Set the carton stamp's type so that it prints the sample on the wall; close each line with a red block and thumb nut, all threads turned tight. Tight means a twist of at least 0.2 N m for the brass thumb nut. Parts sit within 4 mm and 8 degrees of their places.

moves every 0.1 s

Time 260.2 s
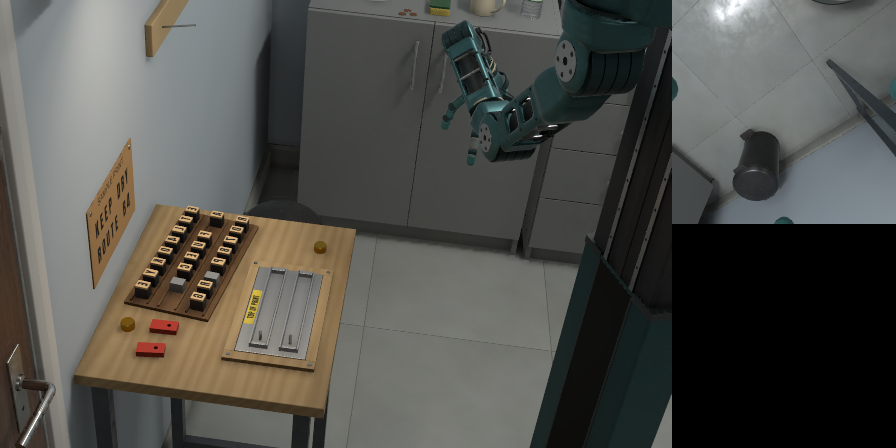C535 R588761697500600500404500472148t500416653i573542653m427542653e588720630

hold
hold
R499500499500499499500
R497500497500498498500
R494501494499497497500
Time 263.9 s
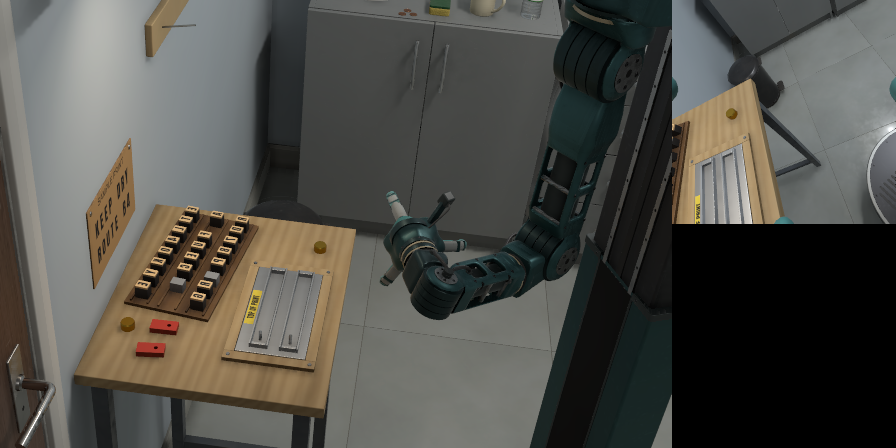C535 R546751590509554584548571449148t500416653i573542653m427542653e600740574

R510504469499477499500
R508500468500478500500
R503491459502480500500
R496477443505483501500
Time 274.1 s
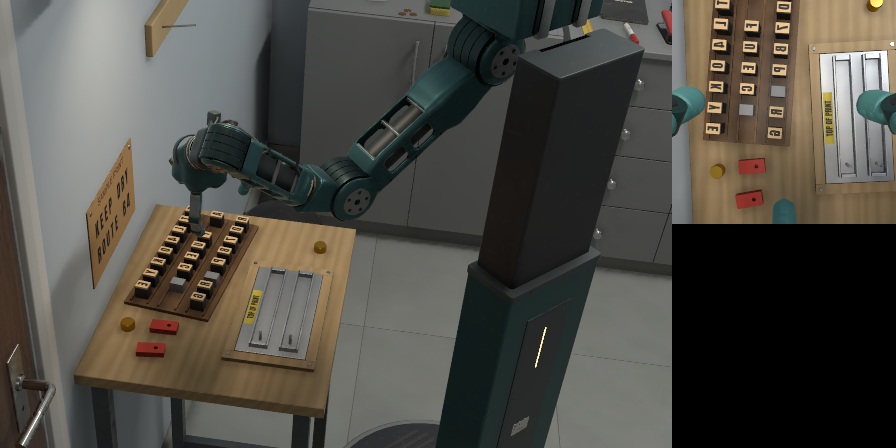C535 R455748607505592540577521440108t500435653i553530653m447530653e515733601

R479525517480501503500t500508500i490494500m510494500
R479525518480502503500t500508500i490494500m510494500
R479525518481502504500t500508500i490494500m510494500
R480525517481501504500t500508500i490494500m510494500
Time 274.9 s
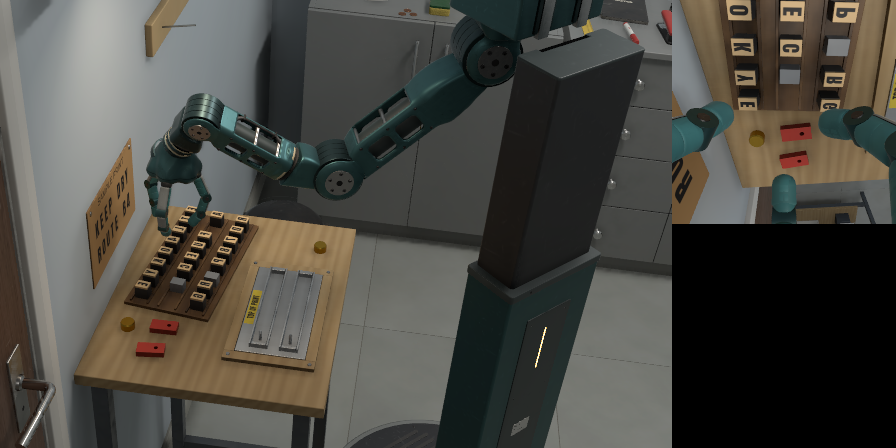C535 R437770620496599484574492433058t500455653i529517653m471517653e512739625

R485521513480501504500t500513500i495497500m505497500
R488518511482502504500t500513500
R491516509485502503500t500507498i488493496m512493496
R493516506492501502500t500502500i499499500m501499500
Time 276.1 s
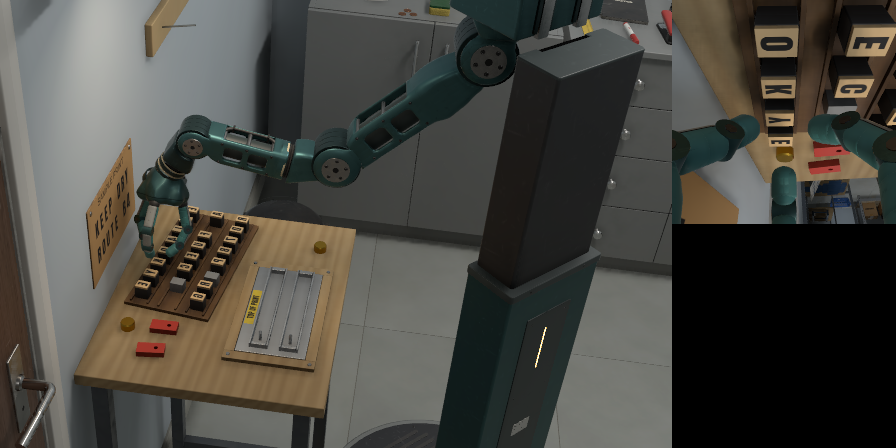C535 R428792626490590458573478435039t500472653i524514653m476514653e513740636

R500504500
hold
hold
R499505504
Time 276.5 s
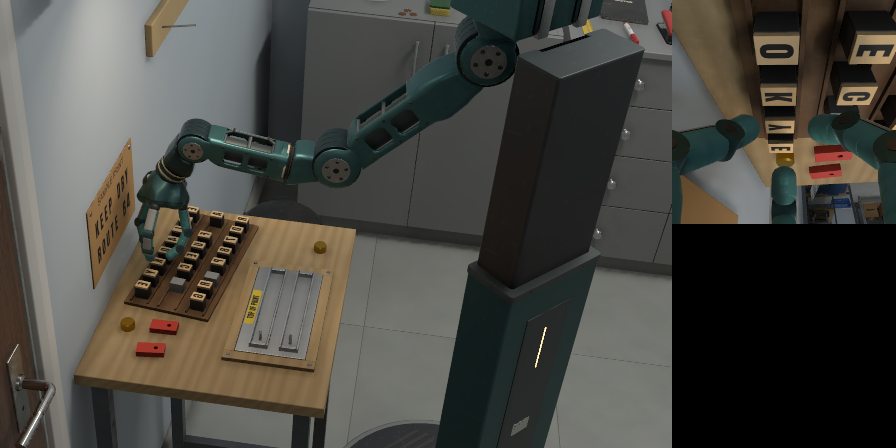C535 R428793626490590458573478435039t500472653i524514653m476514653e513740636

R498511507499499501500
R498516505
R499516502500500500500t500503500i497498500m503498500
R500511500t500505500i495497500m505497500
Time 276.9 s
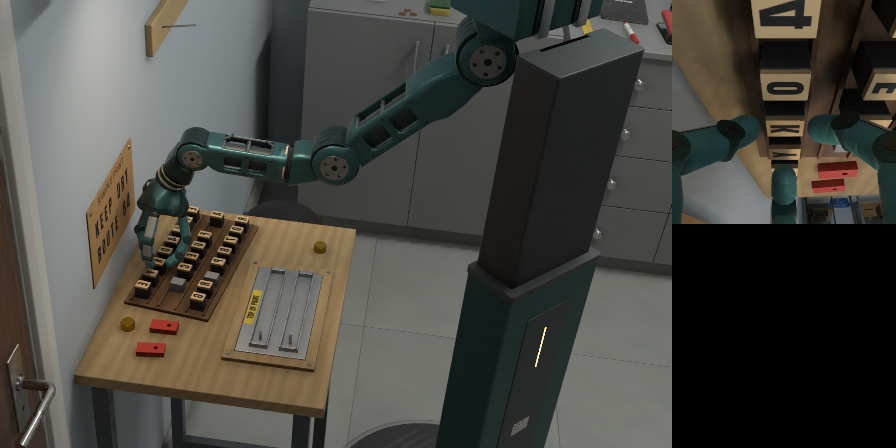C535 R427799628490590457573478436038t500473653i524514653m476514653e512740637

R500505500t500505500
R501502500t500505500i495497500m505497500
Rt500502499i497498498m503498498
Rt500505498i493496497m506496497
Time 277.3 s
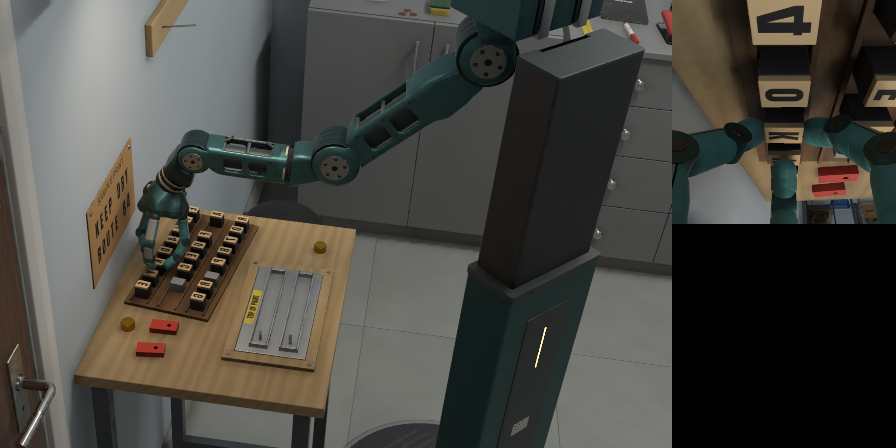C535 R427800628490590457573478436027t500477653i519511653m483510652e512740637

Rt500508496i489494494m509495495
Rm508495496
Rt500509497i489494495m507496497
R500497500m503498499
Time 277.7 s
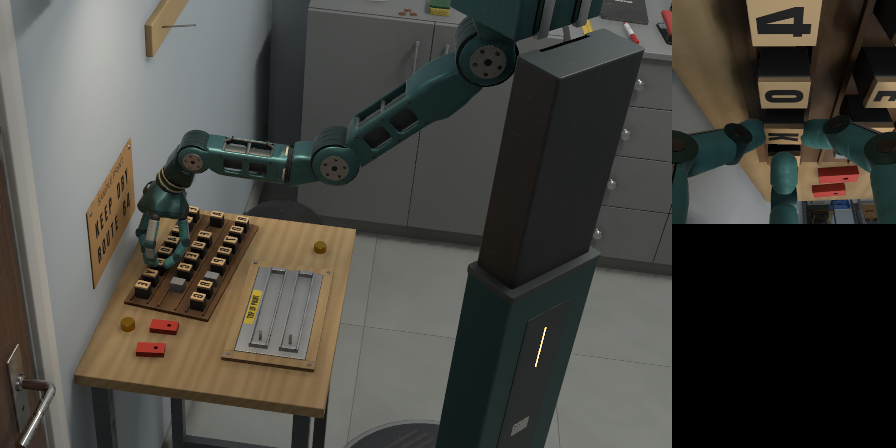C535 R427800628490590457573478436018t500478652i518511652m491505648e512740637

R500489500
R502480500
R511475500500499500500
R522475500
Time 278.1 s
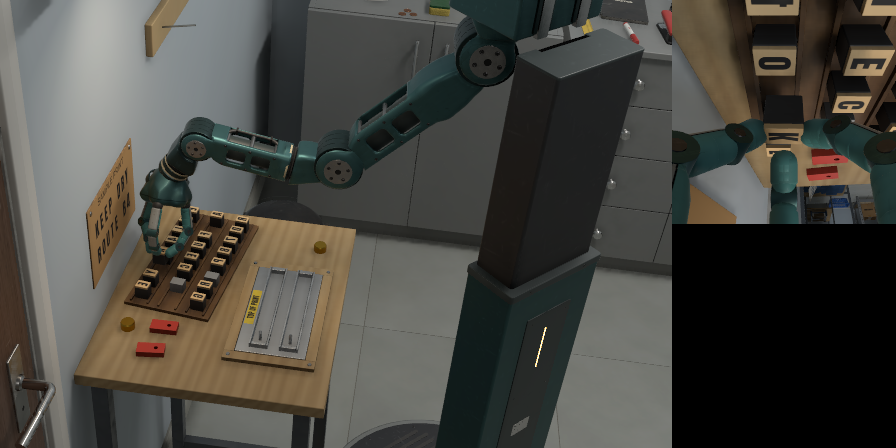C535 R429793628489590457574478436018t500478652i518511652m492505648e514741637

R537484500500498500500
R549494500500497500500
R555500500500496499500
R555501500499496499500
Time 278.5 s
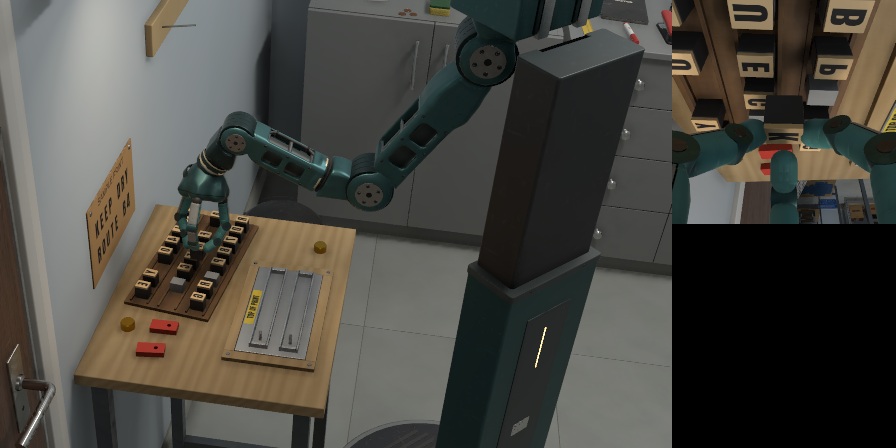C535 R447789628490590458576479438018t500478652i518511652m492505648e529753637

R554501500499496499500
R554501501500496499500
R555501501500496499500
R554502500499496500500
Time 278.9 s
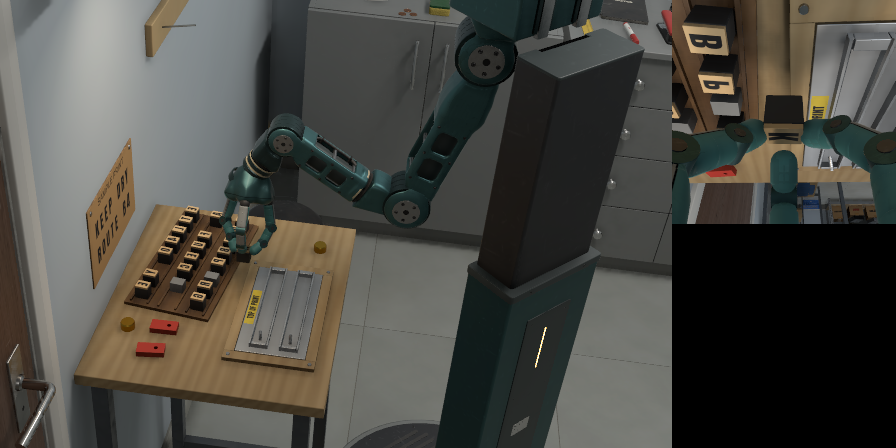C535 R473789628493590457579479443018t500478652i518511652m492505648e548761636

R548505500499497500500
R539509500500497499500
R523515500
R508518500
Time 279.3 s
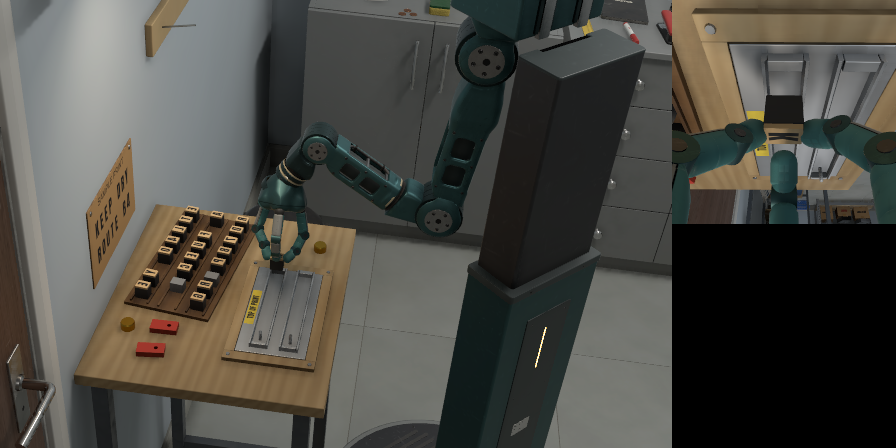C535 R487794628495590457581479445018t500478652i518511652m492505648e563764635

R500512500
R499505500
hold
hold
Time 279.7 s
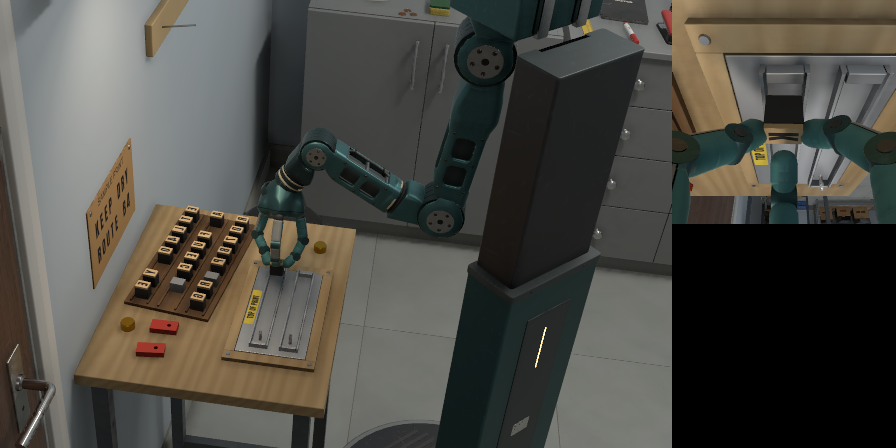C535 R487796628495590456581478446018t500478652i518511652m492505648e565764635

R500504502
R500508504500501500500
R500509504
R500508503t500507497i492495497
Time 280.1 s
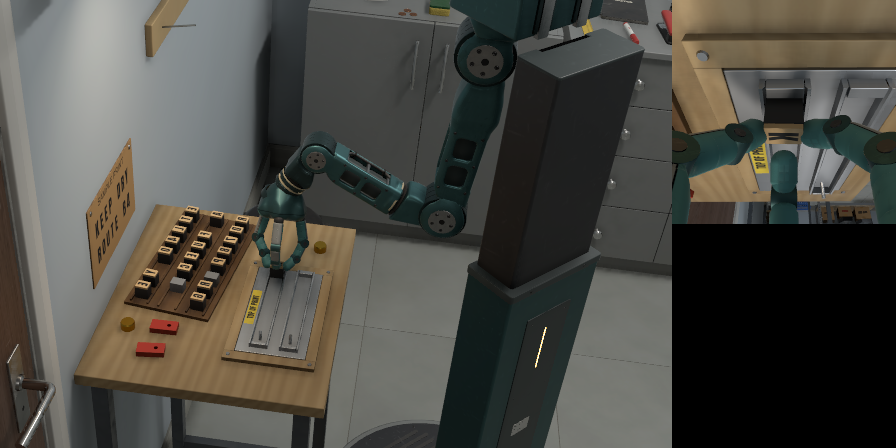C535 R487799629495590456580478445018t500478652i518511652m492505648e566764634

Rt500502499i497498499
Rt500499500i501500500
Rt500498500m499501500
Rt500498500i501501499m498501500
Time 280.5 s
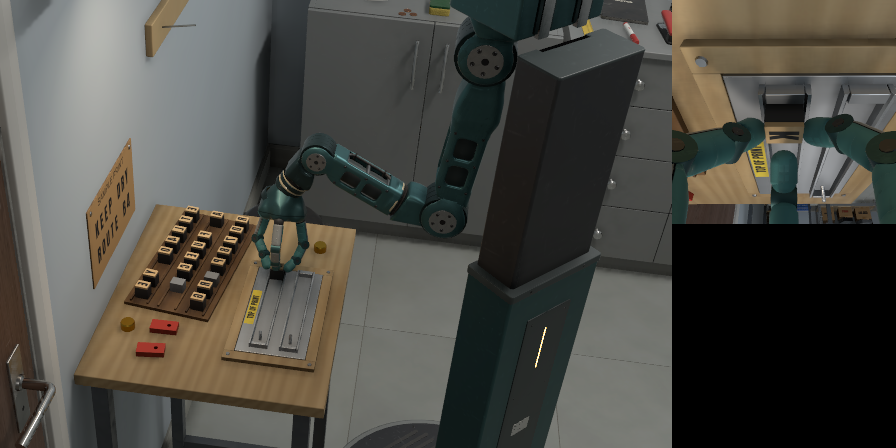C535 R487800629495590456580478445021t500477652i520512653m492505648e566764634

Rt500498500i502501499m497502500
Rt500495500i505503500m492505502
Ri505503500m489506503
Rt500497500i503502501m489506504
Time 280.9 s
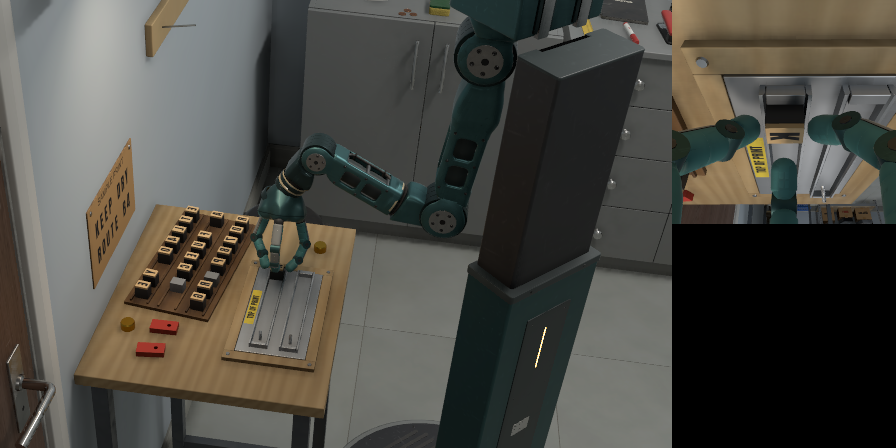C535 R487800629495590457580478445033t500472652i524514652m484509650e566764634

Rm491505503
Ri499500500
hold
Rm498501501
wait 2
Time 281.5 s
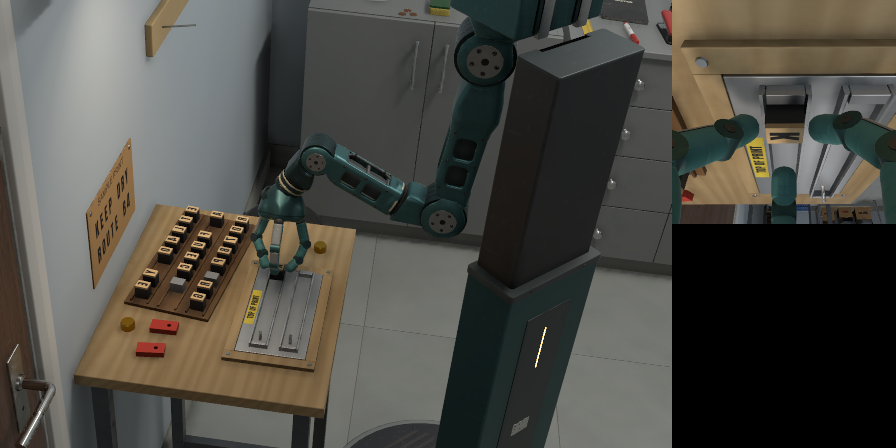C535 R487800629495590456580478445039t500472653i524514652m477514652e566764634

R500491501
R497482503
R486483512500501500500
R475489523500502500500
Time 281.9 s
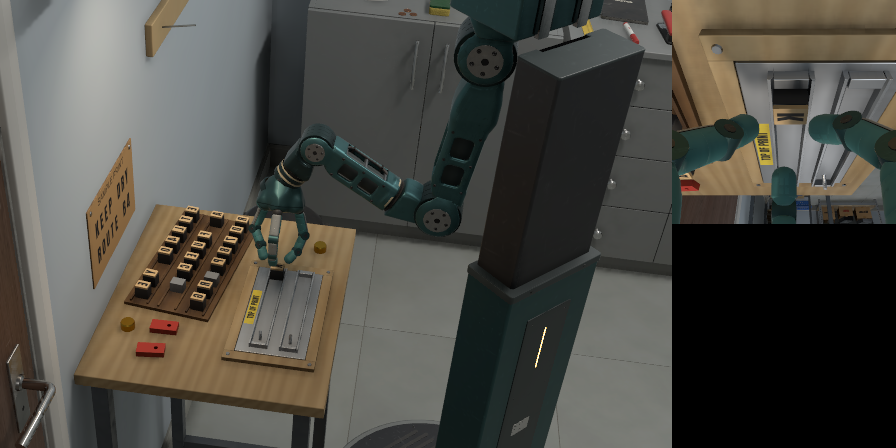C535 R485794631494590457580478444039t500472653i524514652m476514653e562764635

R466495531500502500500
R463499534500502500500
R463502534500503500500
R463502534
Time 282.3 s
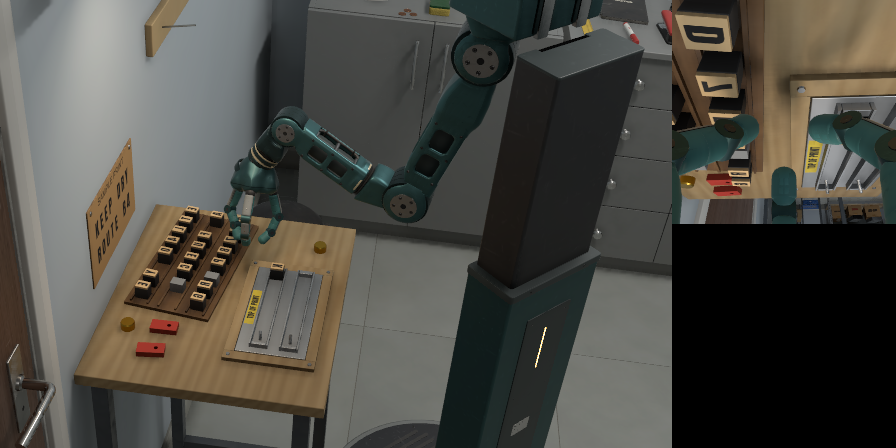C535 R470794645493590456578477442039t500472653i524514652m476514653e547760641

R463501534500502501500
R463501534501503501500
R463501534501503500500
R463501534501503500500
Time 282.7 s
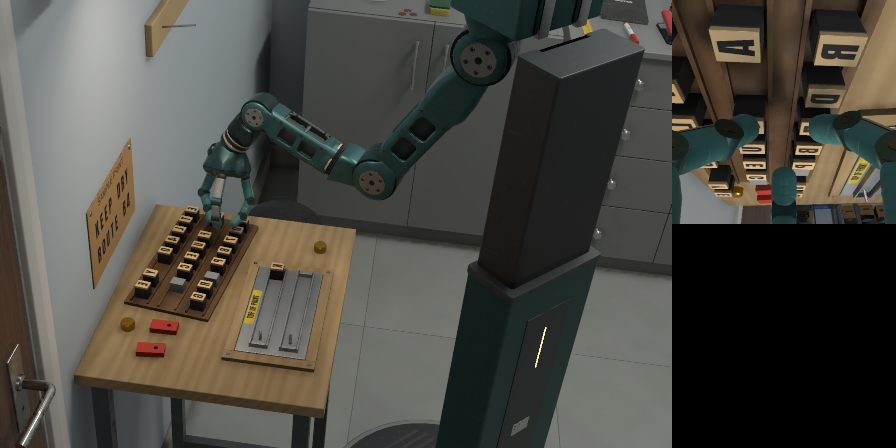C535 R454794660492590457576477439039t500472653i524514652m476514653e532753650

R465501532500503501500
R468501530500503501500
R475501524
R482501517501501500500
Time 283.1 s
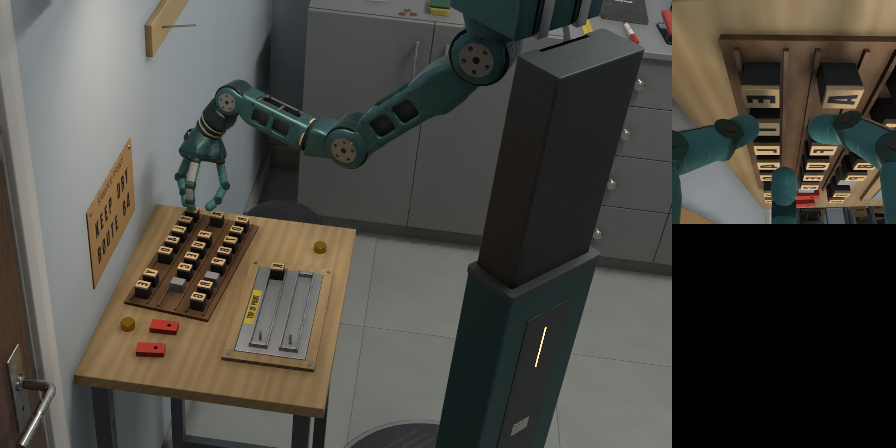C535 R441794672490589456574477437039t500472653i524514652m476514653e520742658

R491501508501501500500
hold
R500500500
hold
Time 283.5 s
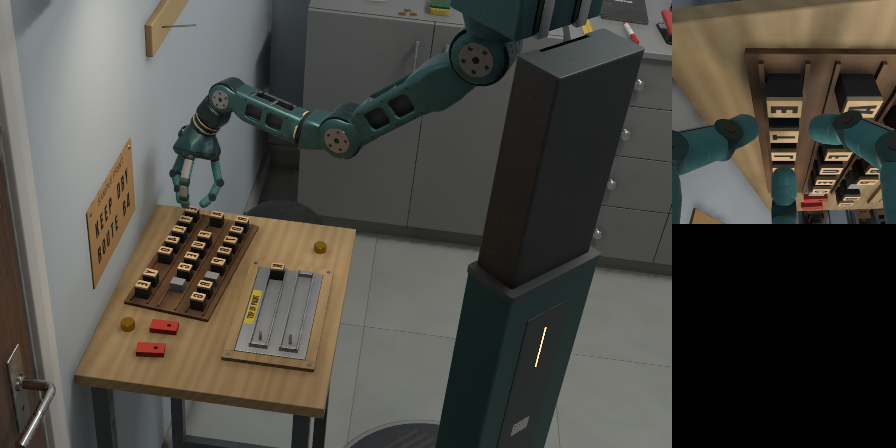C535 R439795674490590457574478436039t500472653i524514652m476514653e517739660

R500500500
R500501500
R500505500
R501510500
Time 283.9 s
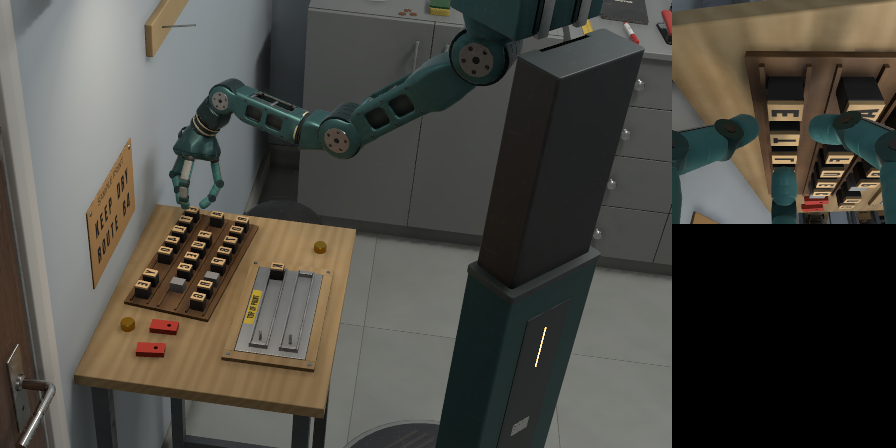C535 R439796675490590457574478436039t500472653i524514652m476514653e517739660

R501512500
R501511500t500503500i498499500m503498500
R500508500t500505500i496498500m505497500
Rt500505500
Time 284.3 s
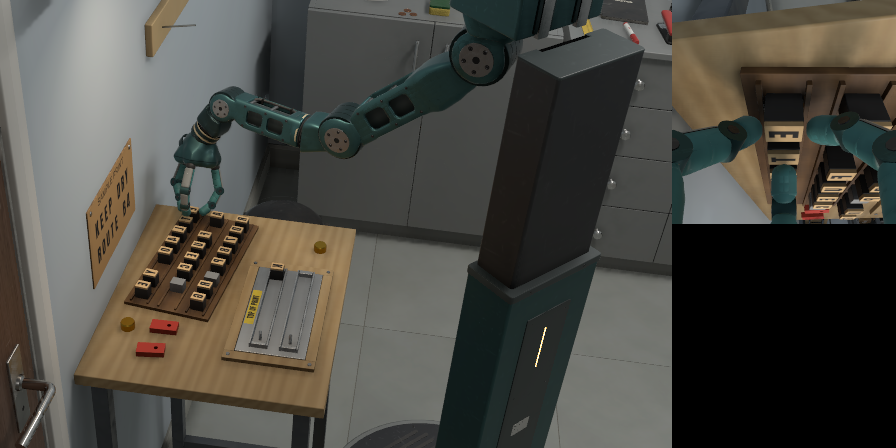C535 R439800675490590457574478436033t500475653i522513652m479512653e517739660

Rt500505500i496498500m505497500
R500500500t500505500i496498500
Ri496498500
Rt500503498i496498498m503498498
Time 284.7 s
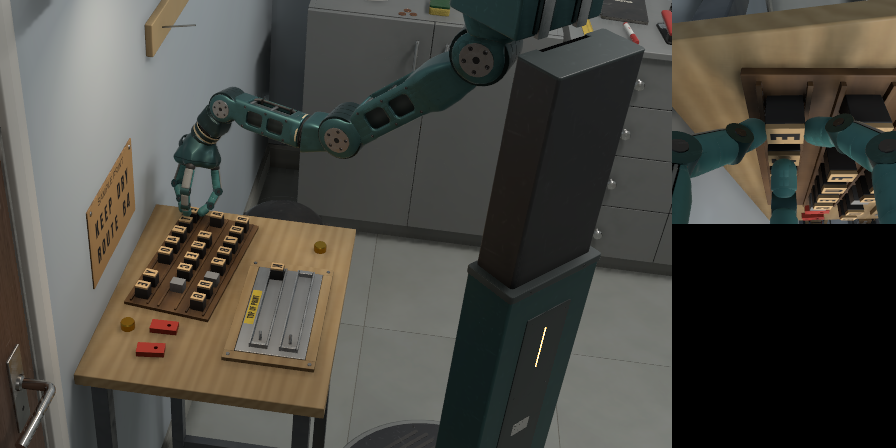C535 R439800675490590457574478436027t500478653i520512653m483510653e517739660

Rt500505497i492496496m507496496
Rt500508496i489494494m510494495
R500498500
R500489500t500509497
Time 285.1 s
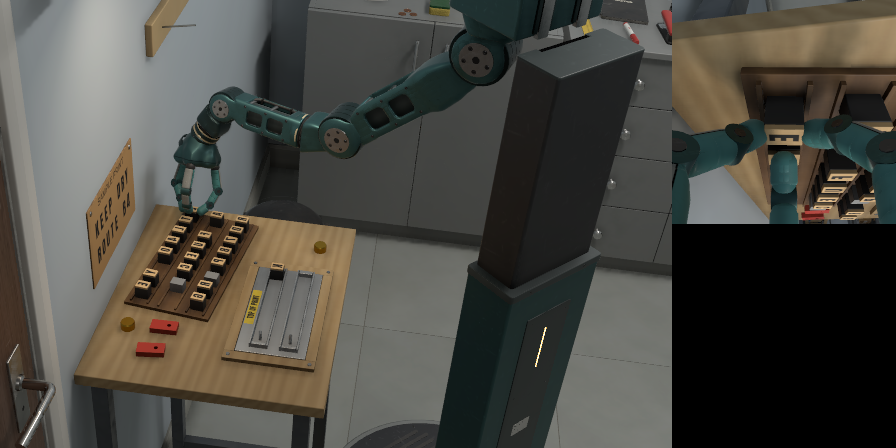C535 R439800675490590457574478436019t500479652i519511652m491505648e517739660

R501480498
R508475492
R516477483500499500500
R526485472500498500500
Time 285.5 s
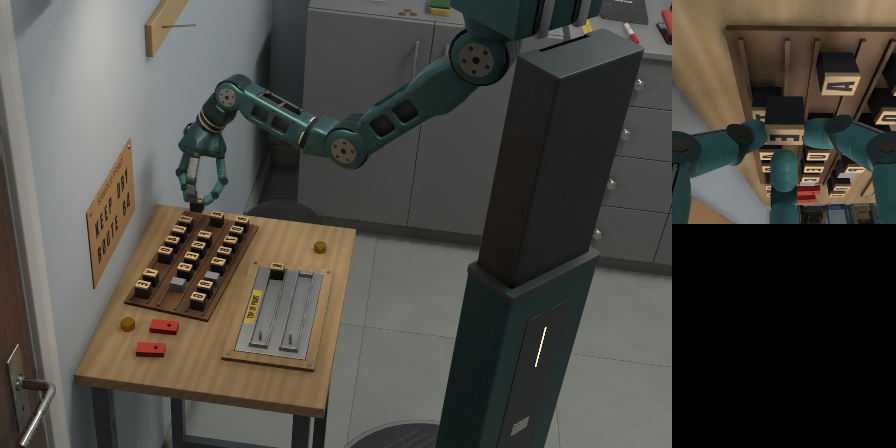C535 R443790670490590458574479437017t500479652i519511652m493504648e521743657

R533494464500497500500
R536500461499497500500
R537500460499497499500
R536500461499497499500
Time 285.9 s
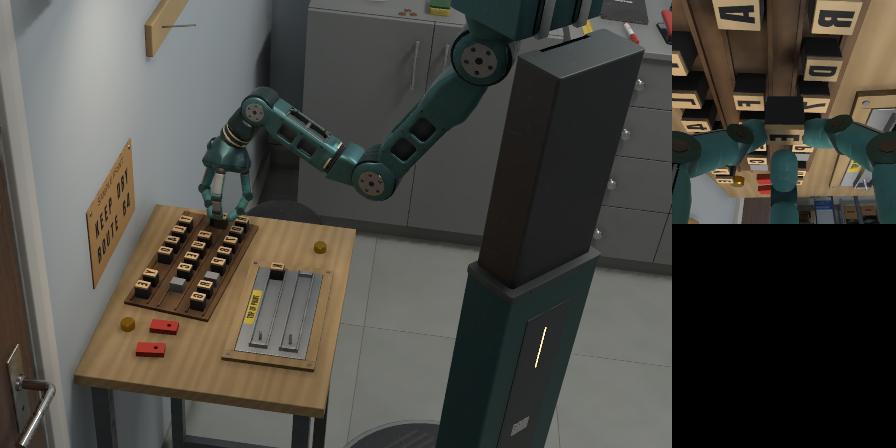C535 R458789653491590457577479440017t500479652i519511652m493504648e534754648

R536501461500497500500
R536501461500497500500
R537500460499497499500
R537500461499497499500
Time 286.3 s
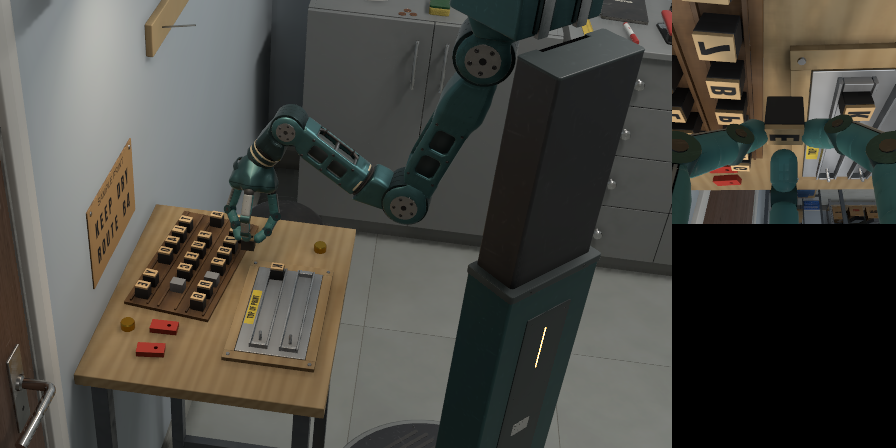C535 R473789636493590457579479443017t500479652i519511652m493504648e548761639

R536501462499497499500
R531505466
R525509472499498500500
R515514484
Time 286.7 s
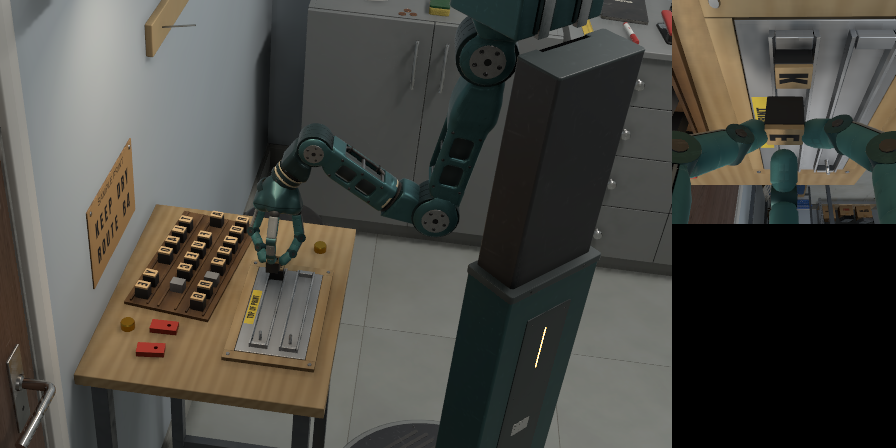C535 R485791624494590457580478445017t500479652i519511652m493504648e562764634

R506517494
R500512499
hold
R499500501
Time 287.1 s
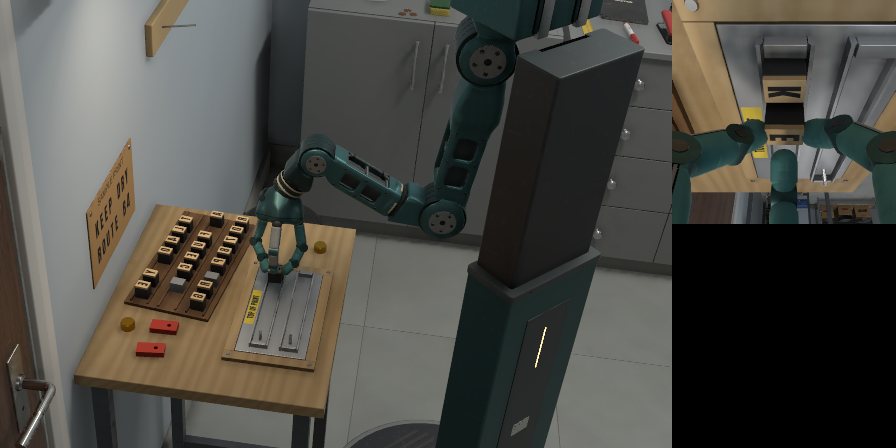C535 R486796622495590456581478445017t500479652i519511652m493504648e565764634

hold
R500501500
R500504502
R500508504500501500500
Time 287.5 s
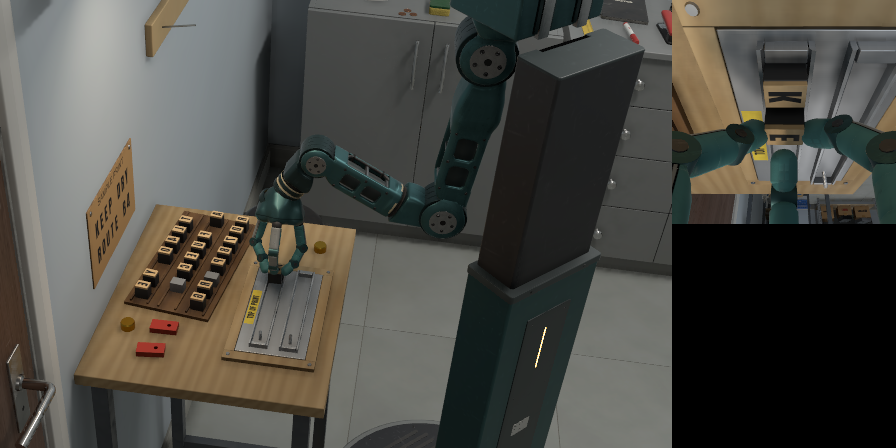C535 R486797623494590456581478445017t500479652i519511652m493504648e565764634

R500509505
R500508504t500506497i493496497
Rt500502499i497499499
R500501501t500499500i501500500m499500500
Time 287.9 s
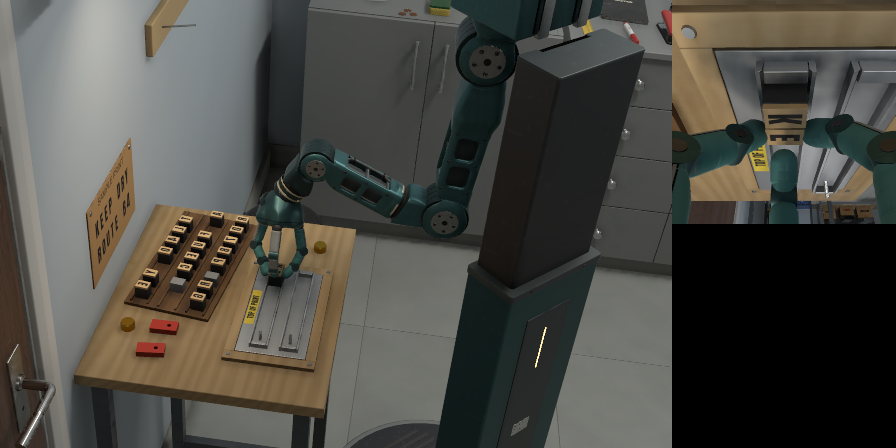C535 R486800624494590456580478445018t500479652i520511652m493504648e566764634

Rt500498500m499501500
Rt500498500i501501500m498501500
Rt500497500i502501500m497502500
Rt500494500i505503500m492505502
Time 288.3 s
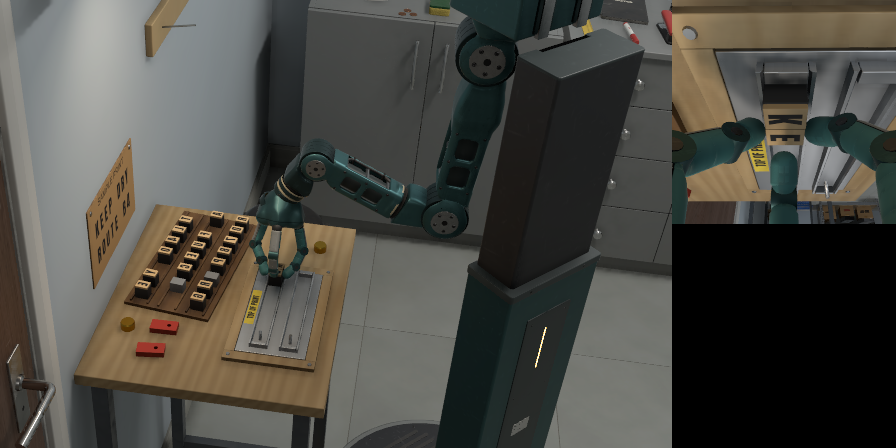C535 R486800624494590456580478444022t500476652i522512652m491505648e566764634

Rt500496500i506503500m488507503
Rt500497500i504502500m488507504
Ri501500500m491505503
Ri498499500
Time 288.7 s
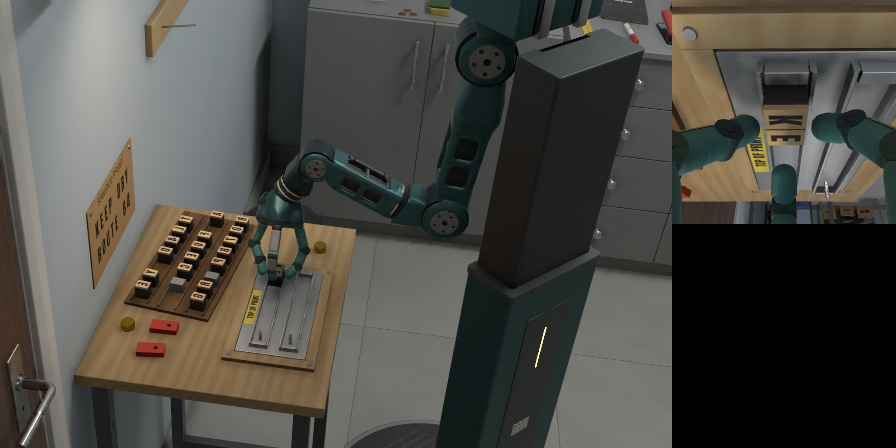C535 R486800624494590456580478445039t500472652i526515652m478512652e566764634

Rm497502501
hold
hold
R500491500
R497483501
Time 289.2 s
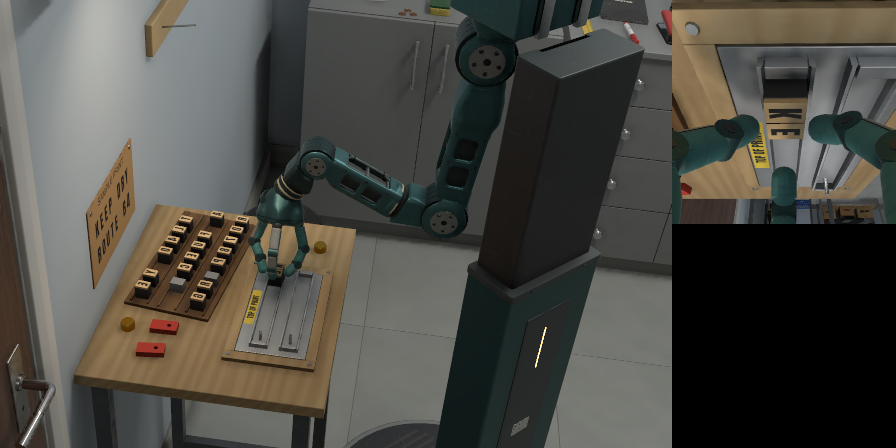C535 R486797624494590456580478445039t500472652i524514652m476514652e566764634

R483483504500501500500
R467488507500502499500
R456495509500503499500
R451500510500504500500
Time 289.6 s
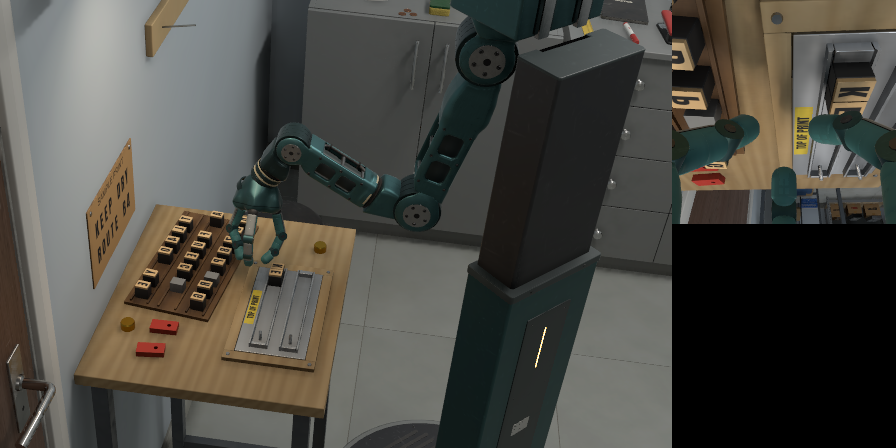C535 R472794628493590456578477442039t500472652i524514652m476514652e553762636

R450502511501504500500
R451502511501504501500
R454502511501504501500
R458502510500504501500
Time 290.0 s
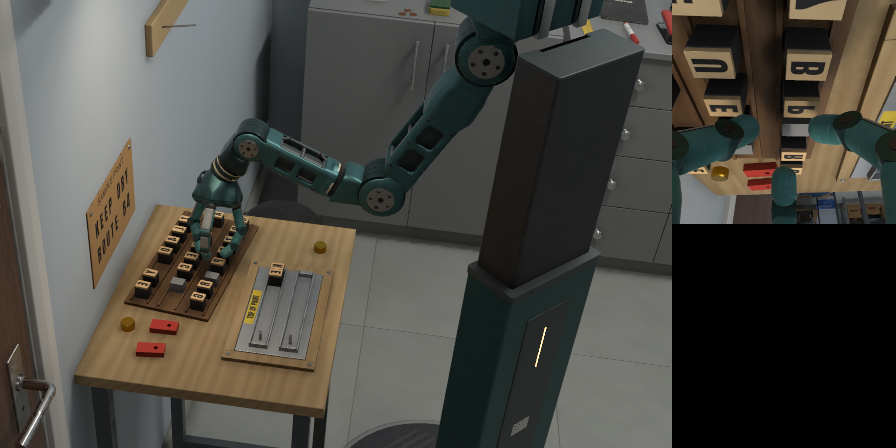C535 R452795632491590457575478438039t500472652i524514652m476514652e535756638

R466501508
R477501505500502500500
R489500502
R497499500
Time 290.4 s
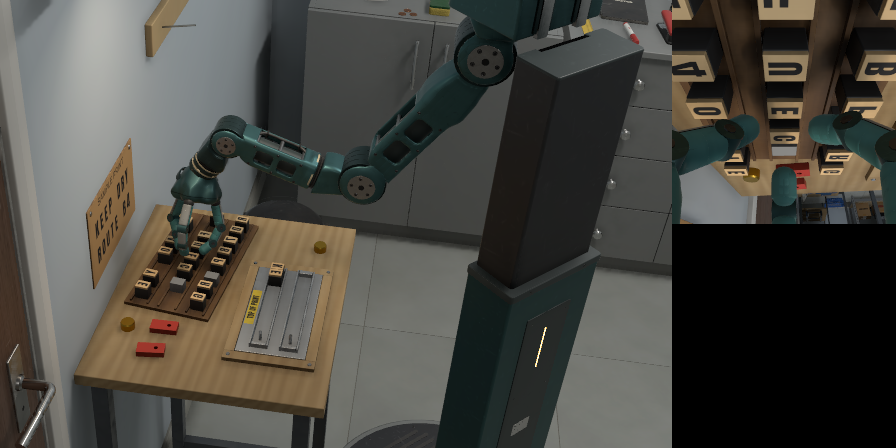C535 R443795634490590457574477436039t500472652i524514652m476514652e526751639

hold
hold
R501505500
R500510500
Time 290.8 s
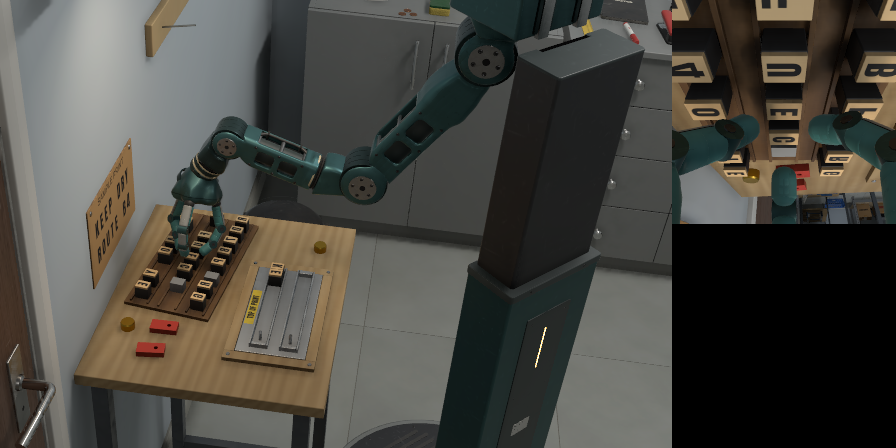C535 R443796634490590457574478436039t500472652i524514652m476514652e527751639

R501512500
R501511500t500503500i499499500m502499500
R500508500t500505500i497498500m504498500
R500504500
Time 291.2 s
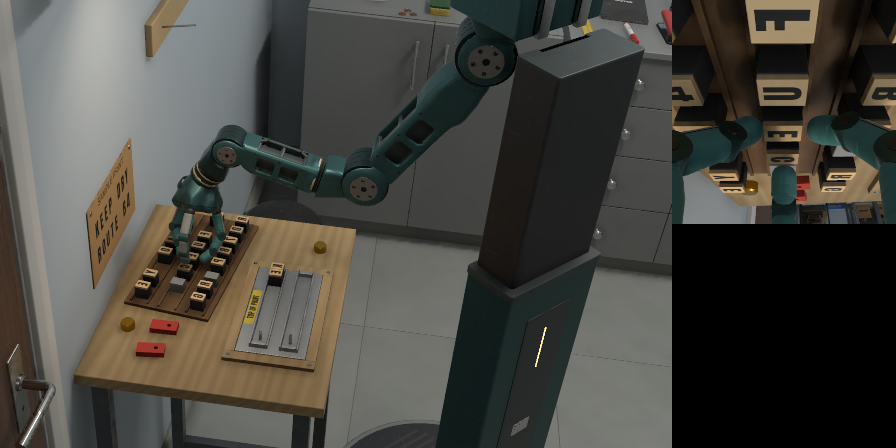C535 R443800634490590457574477436034t500475652i523513652m478513652e527752639

Rt500505500i497498500m504498500
Rt500505500i497498500m504498500
Ri497498500
Rt500502499i498499499m502499499
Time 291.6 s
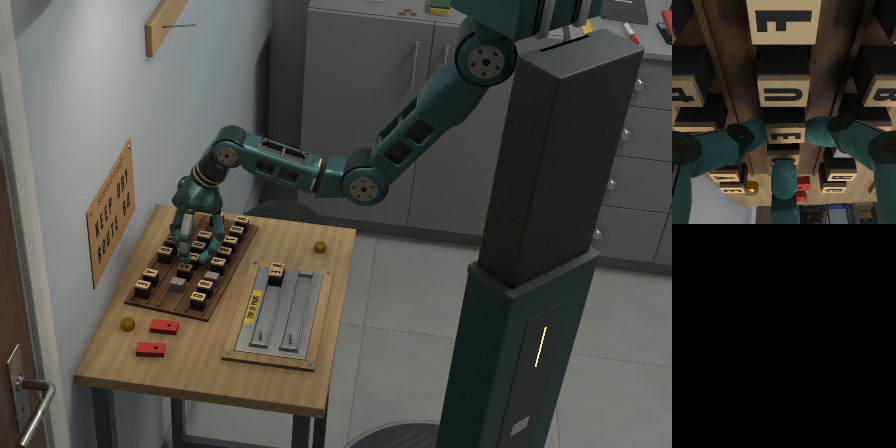C535 R443800634490590457574478436027t500479653i521512653m482510652e527752639

Rt500504497i493496497m505497497
Rt500507496i489494495m509495495
R500498500
R500490500t500508497
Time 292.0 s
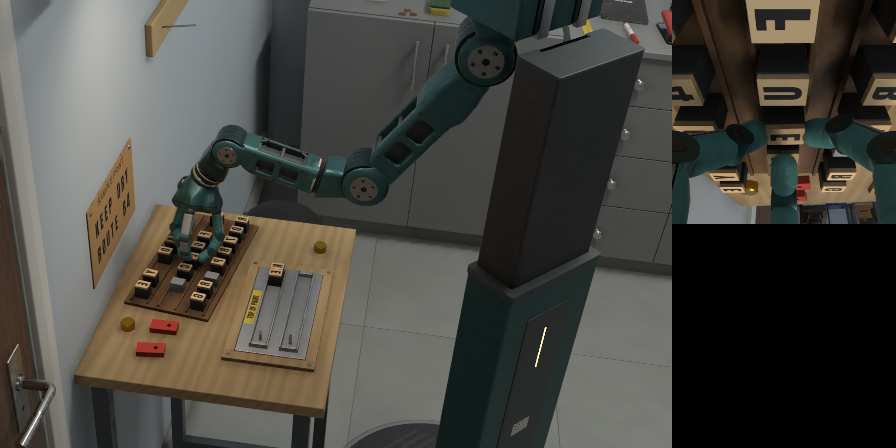C535 R443800634490590457574478436020t500479652i519511652m490506648e527752639

R501481500
R509476497500499500500
R520476493500498500500
R534485487500497500500
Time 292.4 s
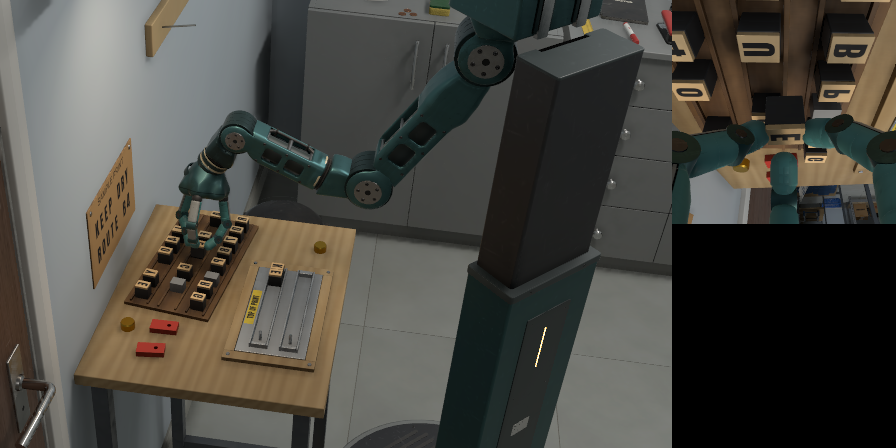C535 R449790632490590457575478437019t500480652i520511652m491505647e529753639

R544494483500496500500
R548500481500496500500
R549501481500496500500
R549501482500496499500
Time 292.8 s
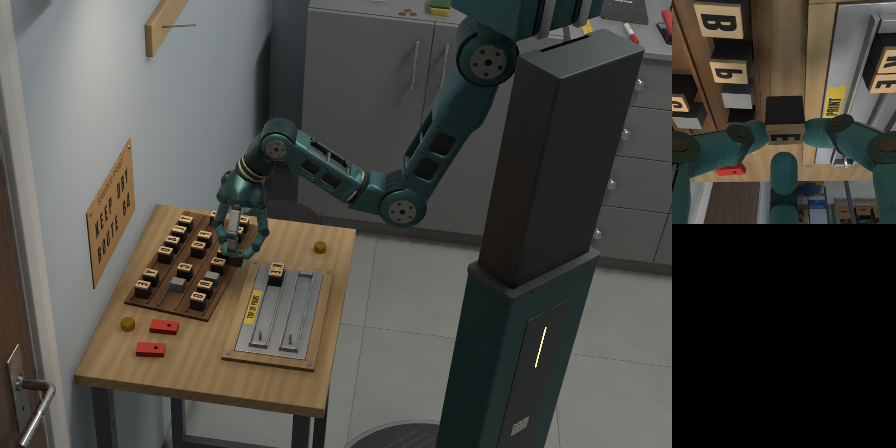C535 R469790624492590457578479441019t500480652i520511652m491505647e545760635

R547501482499496499500
R541505484499496499500
R533510487500497499500
R519515493500498499500
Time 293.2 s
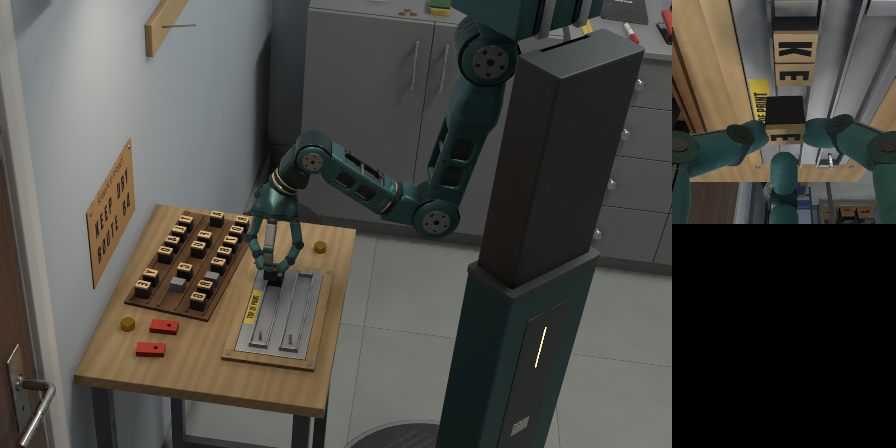C535 R485792618494590457580479445019t500480652i520511652m491505647e561764633

R507516497
R500511500
hold
hold
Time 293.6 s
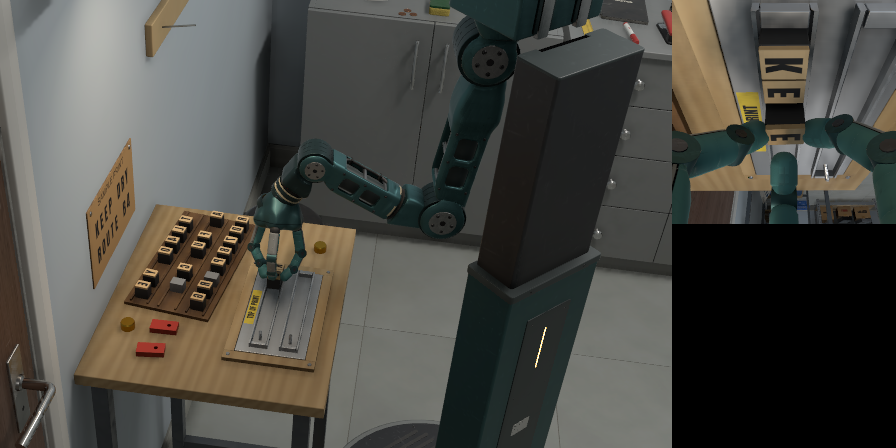C535 R485796618495590457581478445019t500480652i520511652m491505647e564764633

R500500500
R500501500
R500504502500501500500
R500507505500503500500
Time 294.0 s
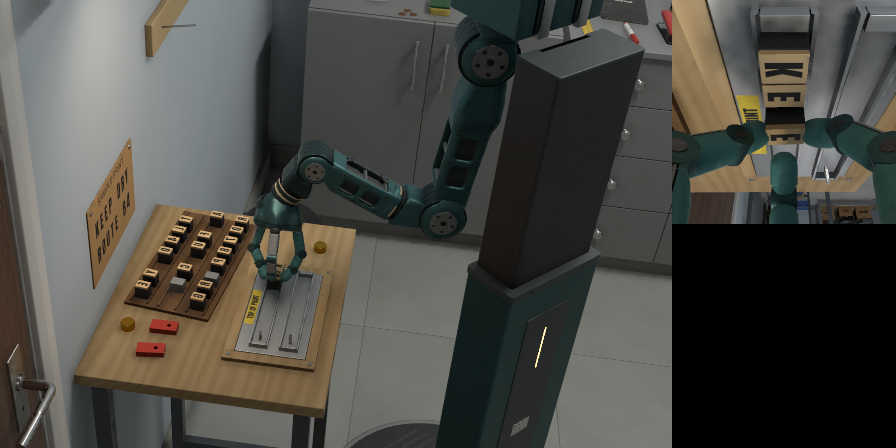C535 R485797618495590457580478444019t500480652i520511652m491505647e564764633

R500508505
R500508504t500505498i492496497
Rt500502499i497499499
Rt500499500i501500500m499500500
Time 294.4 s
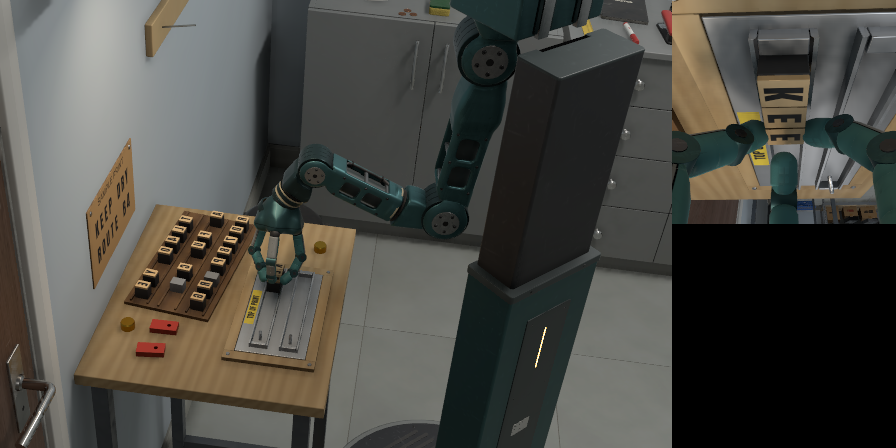C535 R485800619494590457579478443019t500479652i520512652m491505647e566764633

Rt500499500i501501500m499501500
Rt500498500i502501500m498501500
Rt500498500i502501500m497502501
Rt500496500i503502500m496502501
